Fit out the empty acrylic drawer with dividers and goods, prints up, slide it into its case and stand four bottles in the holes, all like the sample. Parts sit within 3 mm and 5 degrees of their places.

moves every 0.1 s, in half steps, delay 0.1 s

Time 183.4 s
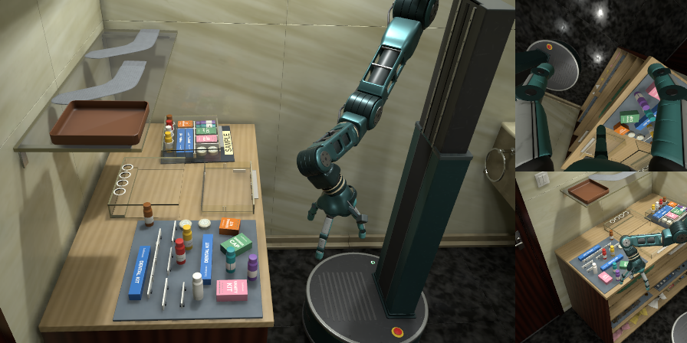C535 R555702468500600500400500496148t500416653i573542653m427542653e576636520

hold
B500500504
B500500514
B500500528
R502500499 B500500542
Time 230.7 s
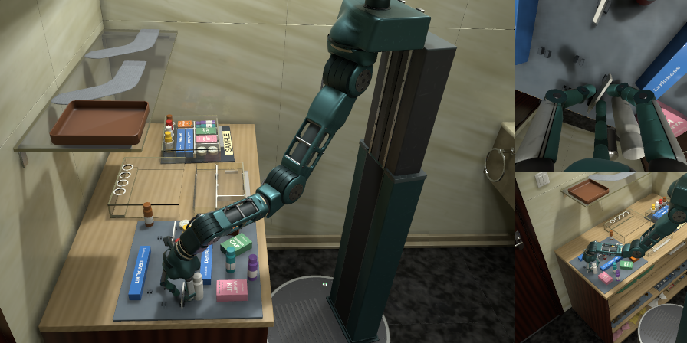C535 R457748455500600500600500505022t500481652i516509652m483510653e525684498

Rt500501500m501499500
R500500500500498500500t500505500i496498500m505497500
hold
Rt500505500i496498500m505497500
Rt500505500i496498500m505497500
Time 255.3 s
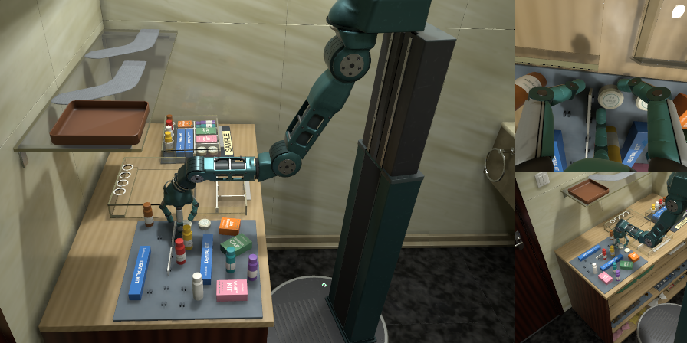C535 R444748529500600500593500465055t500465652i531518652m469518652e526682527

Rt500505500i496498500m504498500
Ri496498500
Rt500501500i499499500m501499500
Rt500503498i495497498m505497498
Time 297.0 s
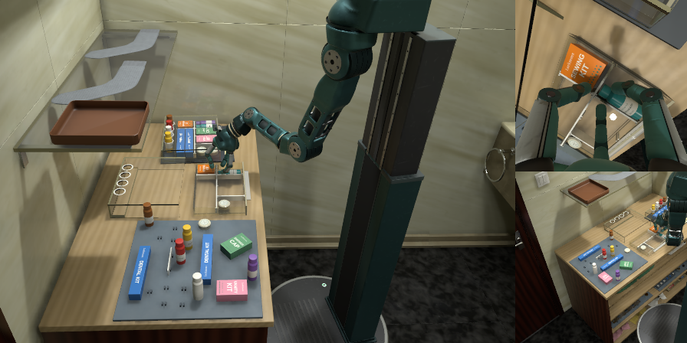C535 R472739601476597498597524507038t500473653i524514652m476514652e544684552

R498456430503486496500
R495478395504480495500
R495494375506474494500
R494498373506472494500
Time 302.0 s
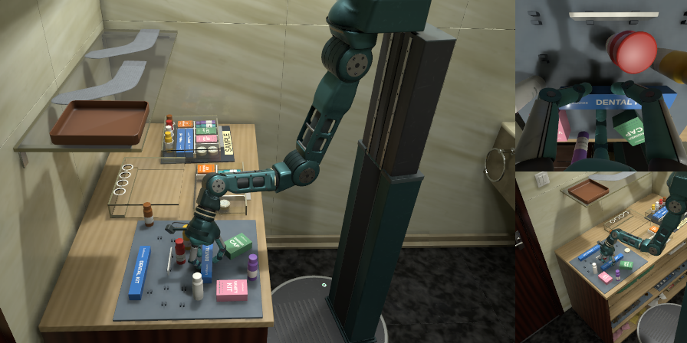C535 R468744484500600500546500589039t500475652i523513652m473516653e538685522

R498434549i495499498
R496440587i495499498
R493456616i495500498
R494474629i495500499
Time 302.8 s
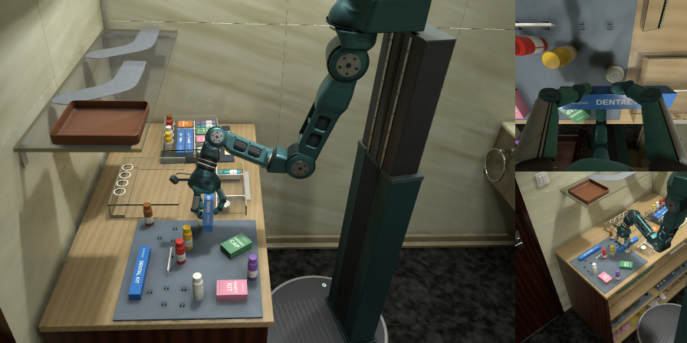C535 R466729525500600500545501589039t500475652i523513652m473516653e538686532

R493504632i495500499m509494497
R494508634501498497500i495500499m509494497
R496512621i495501499m509494497
R496516600i495501498m509494496
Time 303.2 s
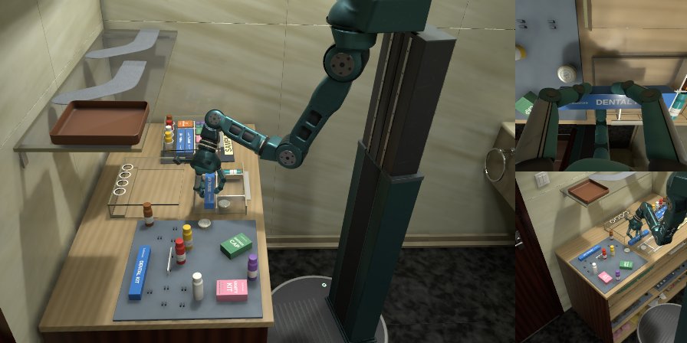C535 R464730553500600499544501590039t500475652i523513652m473516653e533683542

R497520568i495501498m509494496
R499522535i495501499m509494497
R500518512i495501499m509494497
R500510500501500502500i495501499m509494497
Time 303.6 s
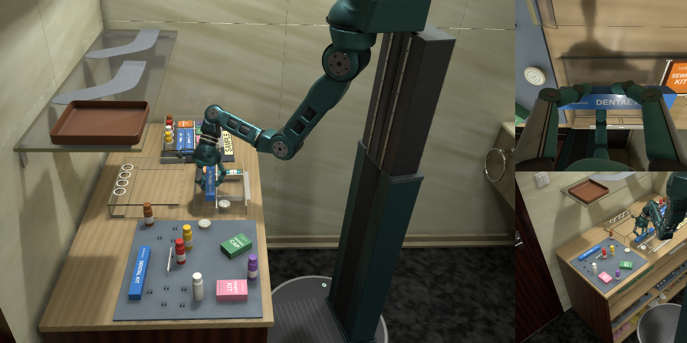C535 R464734565501600499544500590039t500475652i523513652m473516653e529680549

Ri495501499m509494497
Ri495501499m509494497
R500498500i495501499m509494497
R498506501i495501499m509494497
R498520501502500499500i495501499m509493497
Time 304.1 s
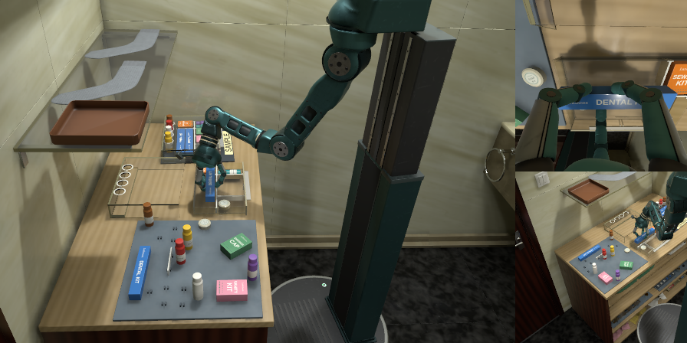C535 R464735565500600500544500590039t500475652i523513652m473516653e529681549

R498530501i495501499m509493497
R498530501i495501499m509493497
R500524500i495501499m509493497
R500518500i495501499m509493497
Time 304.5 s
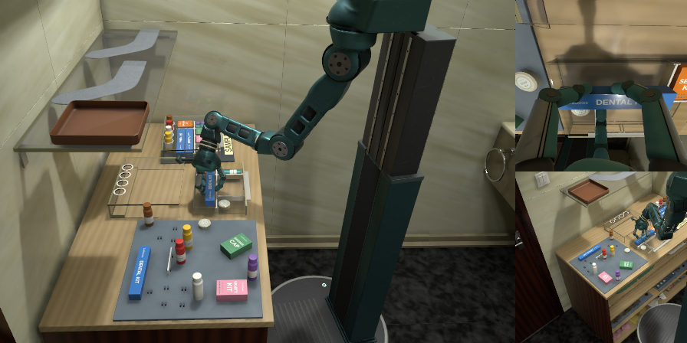C535 R463740565500600500544499590039t500475652i523513652m473516653e528680549

R500510500t500502499i497501499m505497498
R500504500t500501500i499500500m501500500
Rt500499500i501501500m499500500
Rt500498500i502501500m499501500
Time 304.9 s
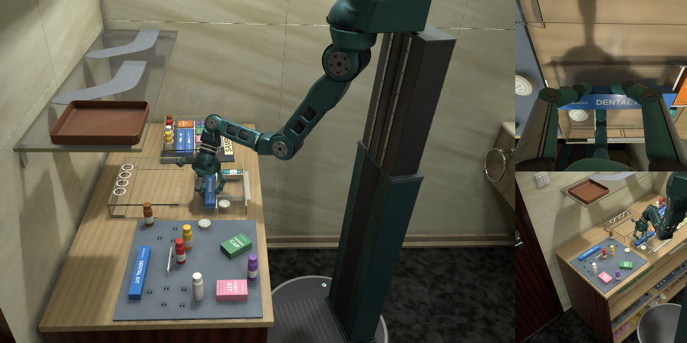C535 R463742565500600500544500590040t500474652i523513652m472516653e528680549

Rt500497500i503501500m499501500
Rt500497500i503502500m498501500
Rt500494500i505503500m496502500
Rt500494500m495503499
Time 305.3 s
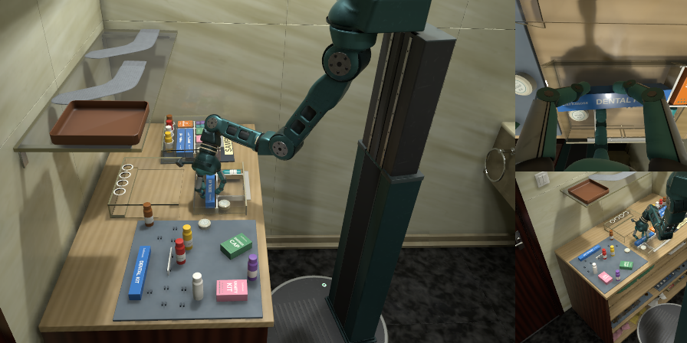C535 R463742565500600500544500590045t500471652i526515652m471517653e528680549

Rt500496500
Rm500500499
Rm503498500
hold
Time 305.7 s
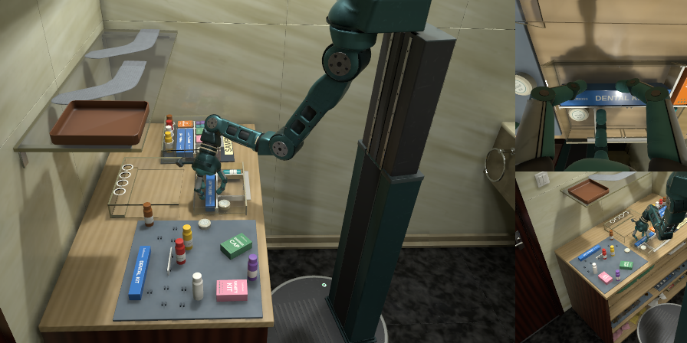C535 R463742565500600500544500590055t500466652i530517652m466519652e528680549

hold
hold
R500490500
R500478496t500496500i503502500m498501500
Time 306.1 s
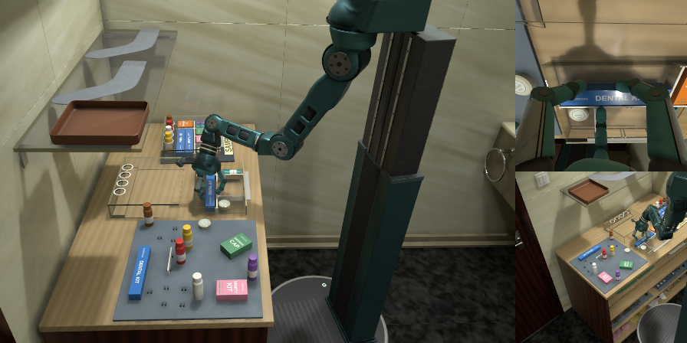C535 R463742565500600500544500590053t500466652i530517652m470518652e528680549

R498466480
R498462460m498501500
R495470425500506500500
R495482395500512500500
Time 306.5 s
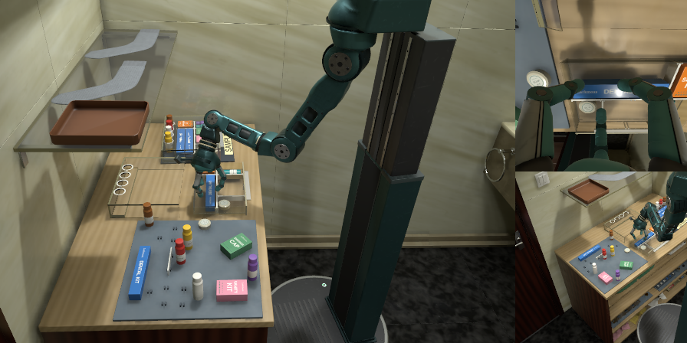C535 R463735560500600501544500590059t500462652i533519652m468519652e529681547

R495494379500518500500
R495502379498520501500
R495510395498518501500
R496514418498514501500
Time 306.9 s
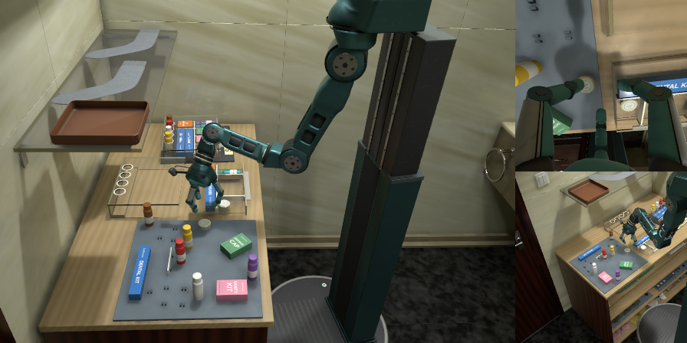C535 R462735535500600500555499583059t500462652i533519652m468519652e535685537

R496516447498510501500
R499516473
R500510491
R501504497
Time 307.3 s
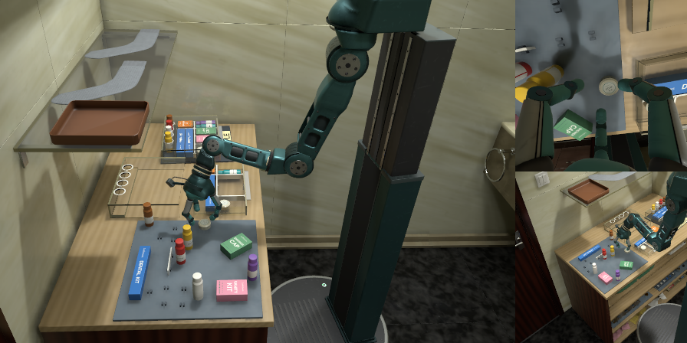C535 R462738525500600500560500580059t500462652i533519652m468519652e537686533

R500500500
hold
R498502501
R501516502
R501530502
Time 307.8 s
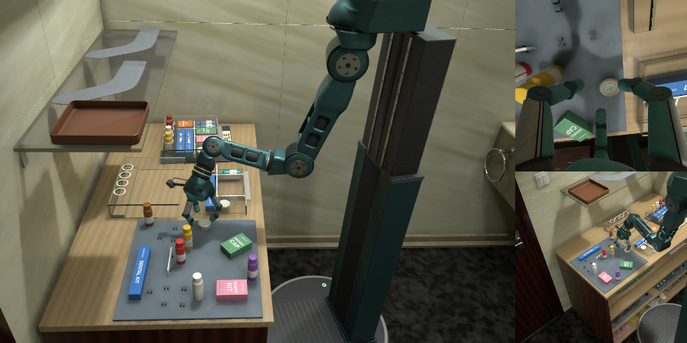C535 R461738525500600500560500580059t500462652i533519652m468519652e538686533

R503538501
R501538502
R500530500
R500520500
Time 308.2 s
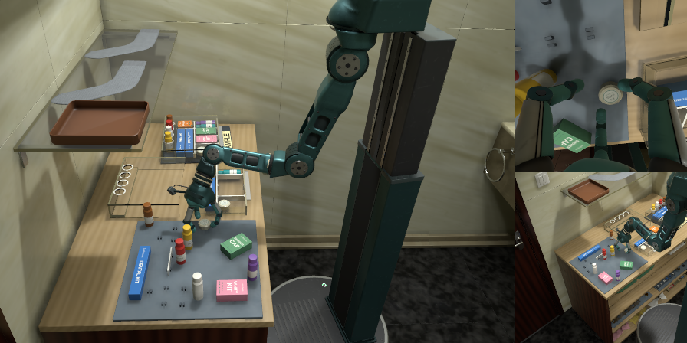C535 R462746525500600500560500580059t500462652i533519652m468519652e538686533

R500510500
hold
hold
Rt500503500i498499500m502499500
Rt500505500i493496500m504498500
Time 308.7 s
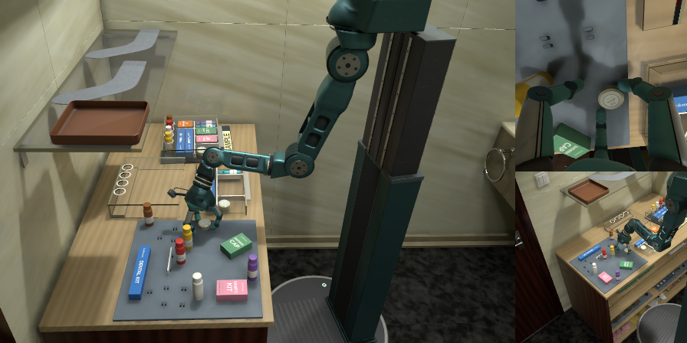C535 R462748525500600500560500580059t500462652i533519652m468519652e538686533

Ri496498500
Rt500505500i496498500m504498500
Rt500505500i496498500m504498500
Rm504498500
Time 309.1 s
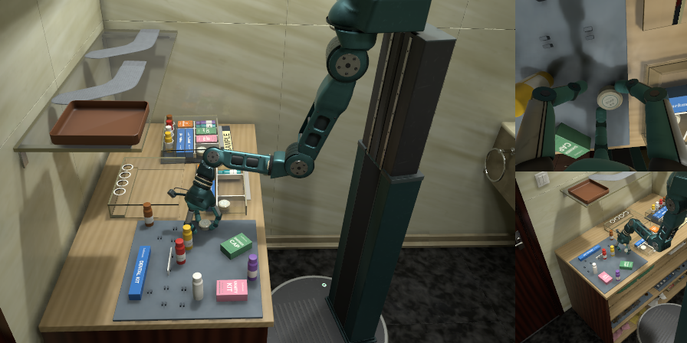C535 R462748525500600500560500580048t500468652i528516652m471516652e538686533

Rt500501499i498499499m502499499
Rt500503499i494497498m506496498
Rt500503499
hold
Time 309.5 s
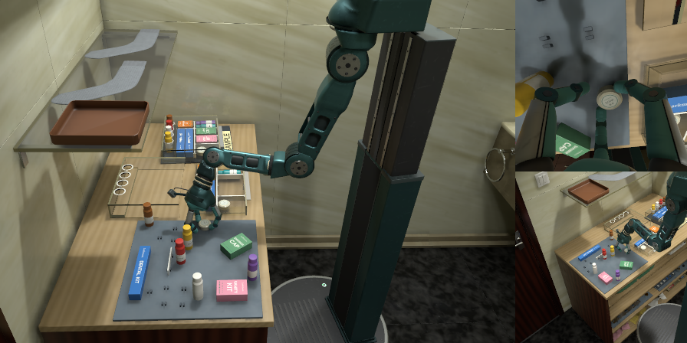C535 R462748525500600500560500580044t500472651i527516652m473516652e538686533

hold
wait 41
R500488500
R500474500
R506454506
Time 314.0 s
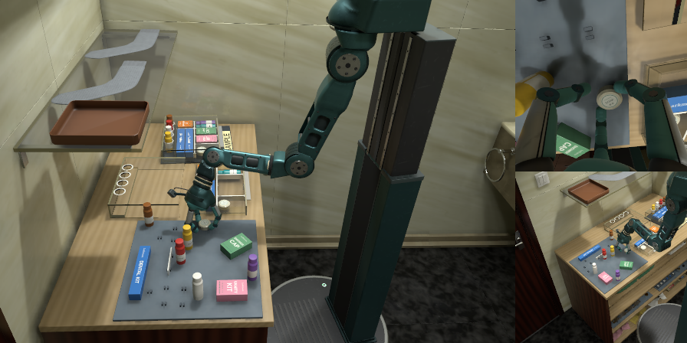C535 R462747525500600500560500580043t500474651i527516652m473516652e538686533

R516438516500502500500
R541436541500512500500
R567448568500522500500
R584470586499532498500
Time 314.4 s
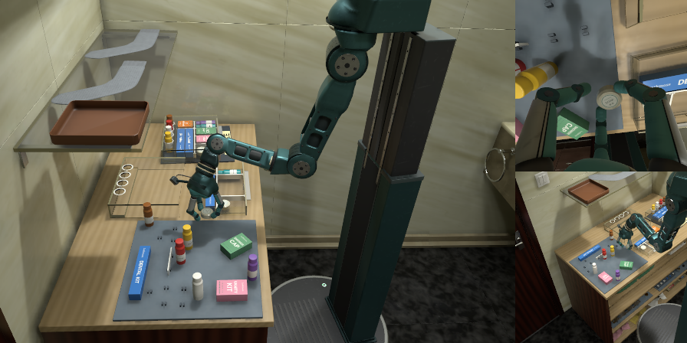C535 R465736529499600500563501578043t500474651i527516652m473516652e542687533

R588490588501536497500
R579508580501532497500
R563518564502524499500
R537522539502514499500
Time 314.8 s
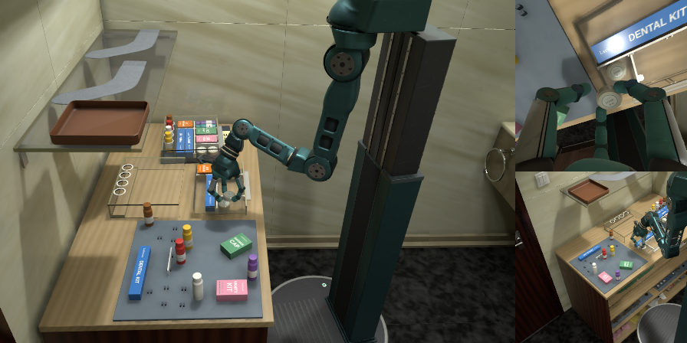C535 R483732547500600499579501562043t500474651i527516652m473516652e556689533

R517522518
R506516506502502499500
hold
hold
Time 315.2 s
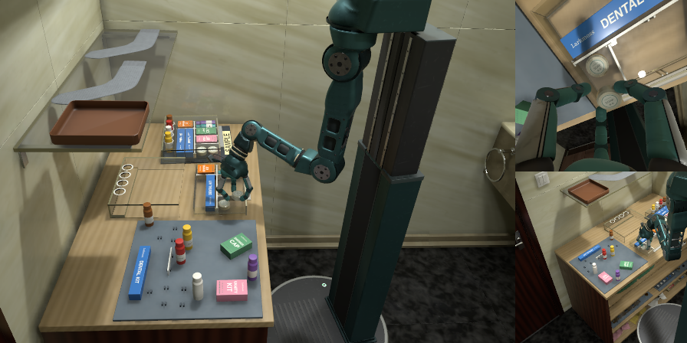C535 R488736552500600500583500556043t500474651i527516652m473516652e560689531

hold
R499508503
R498516505499500498500
R497518504
R498516501
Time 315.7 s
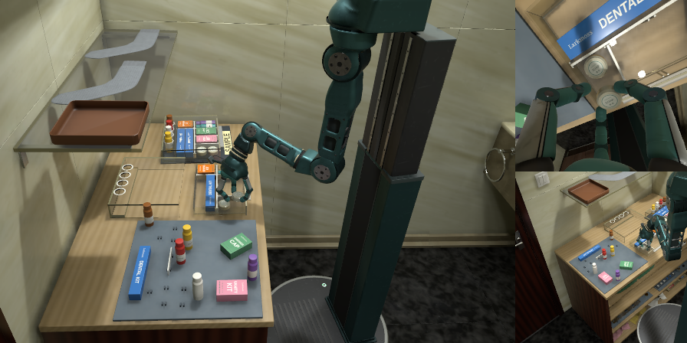C535 R488738553500600500583500556043t500474651i527516652m473516652e559689531

R500514500
R502508499
Rt500498500i497498499m503498499
Rt500493501i501501500m499501500
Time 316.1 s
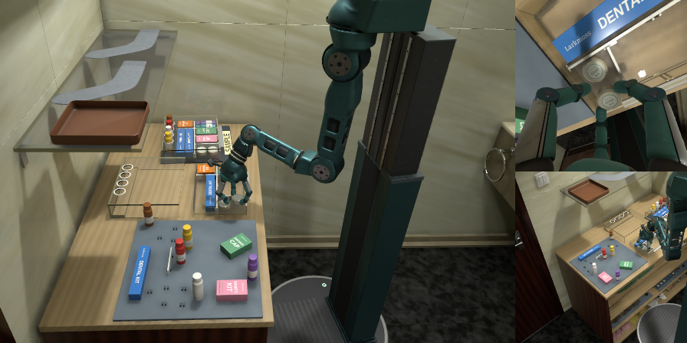C535 R487741553501600500583500556043t500474651i527516652m473516652e559689531

Rt500491501i504502500m496502500
Rt500493501i504502500m496502500
Ri503502500
hold
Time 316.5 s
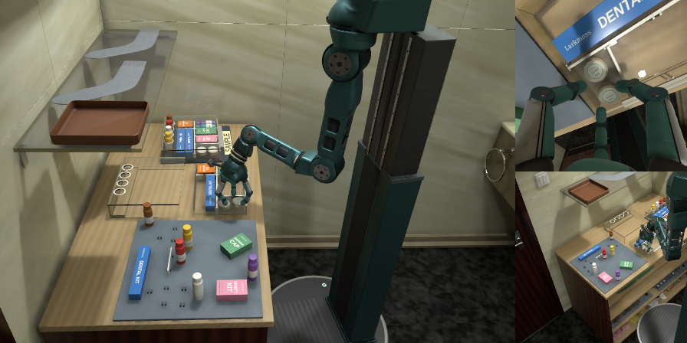C535 R488741553501600500583500556053t500465652i530517652m470517652e559689531

hold
R500490500
R500476500t500502500i498499500m502499500
R502452495t500505500i496498500m504498500
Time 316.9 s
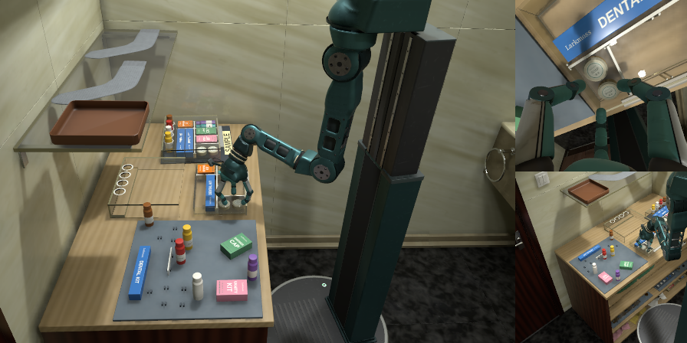C535 R488740553501600500583500556056t500464652i532518652m469518652e559689531

R504434482
R510426449500492500500t500505500i496498500m504498500
R518428417500480500500i496498500m504498500
R523446393500460500500t500502499i497498499m503498499
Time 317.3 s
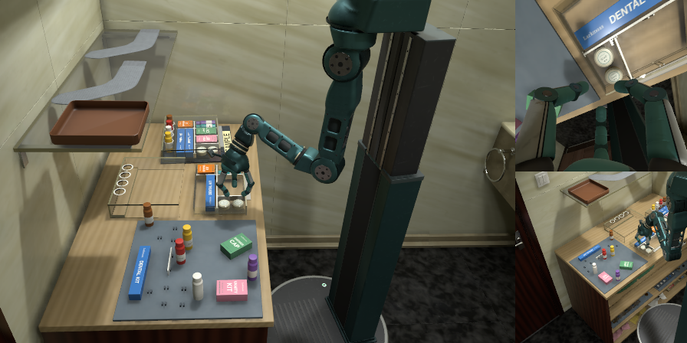C535 R489726546500600500580500559045t500470652i527516652m473516652e560689531

R526466382499442498500t500505499i493496498m507496498
R525484381497430499500t500501500i499500500m501500500
R524492386497424499500t500503499i497498499m503498499
R523498389497422499500t500498501i502501501m498501501
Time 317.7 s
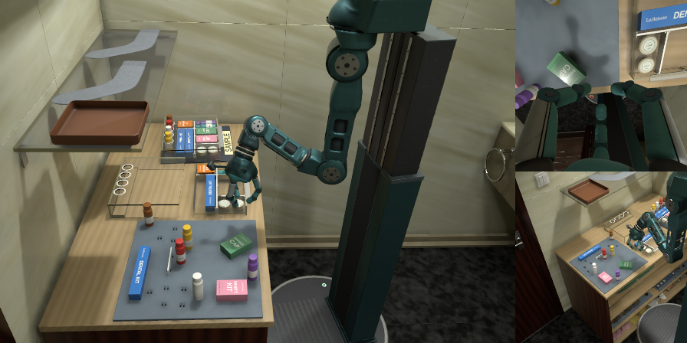C535 R495719522500600501549499587037t500474652i523513651m477513651e563689530

R522500392497424499500
R524502391497424499500
R523504389497422499500
R523508384499424498500
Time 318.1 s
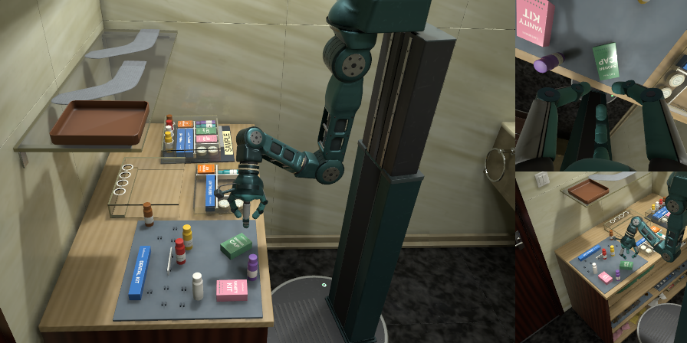C535 R500719500500600501496499600039t500472652i524514652m476514652e559689530

R524510382499428498500
R521514394497440499500
R517518415497454499500
R511520446497472499500
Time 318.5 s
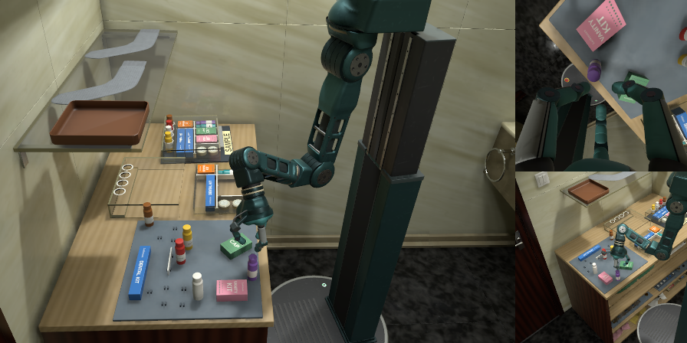C535 R505721478500600501451499587040t500472652i524514652m476514652e550688524

R507516471497484499500
R503510489
hold
hold
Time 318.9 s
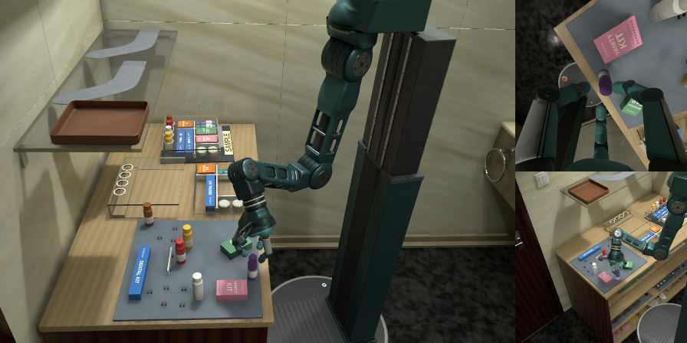C535 R506724472500600500443500582040t500472652i524514652m476514652e548687521

hold
R502514499
R502526499
R502530499
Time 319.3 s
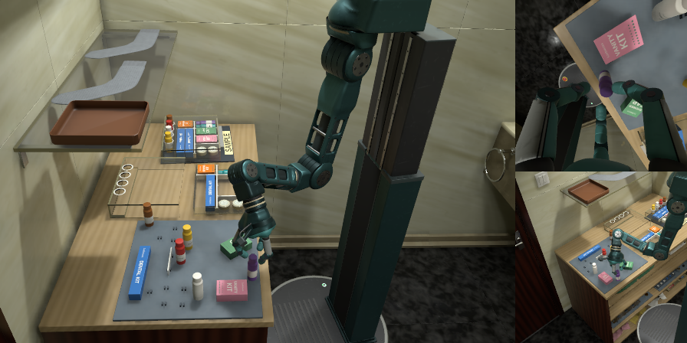C535 R506726472500600500443500582040t500472652i524514652m476514652e548687521

R500528500
R500524500
R500516500
R500508500
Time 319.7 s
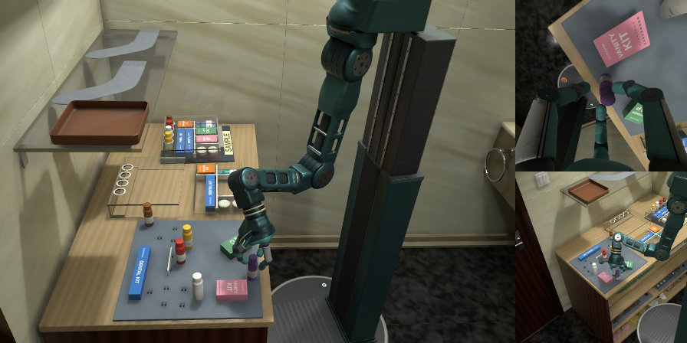C535 R506732472500600500443500582040t500472652i524514652m476514652e549688522

hold
hold
Rt500503500i498499500m501499500
Rt500505500i496498500m503498500
Rt500505500
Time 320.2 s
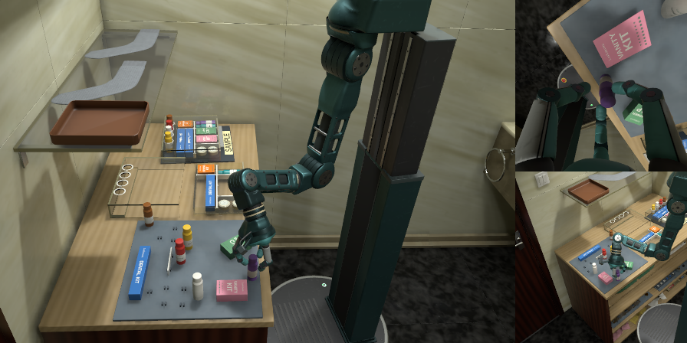C535 R506732472500600500443500582038t500474653i524514652m476514652e550688522

Rt500505500i496498500m503498500
Rt500504500i496498500m503498500
Ri496498500m503498500
Rm503498500
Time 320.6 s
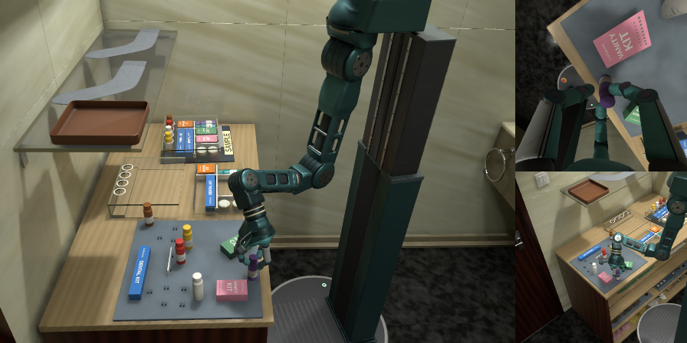C535 R506732472500600500443500582027t500480652i519511652m480512652e550688522

Rt500502499i497498499m503498499
Rt500506498i493496497m507496497
Rt500506497i493496496m507496496
Rt500504498i493496496
hold
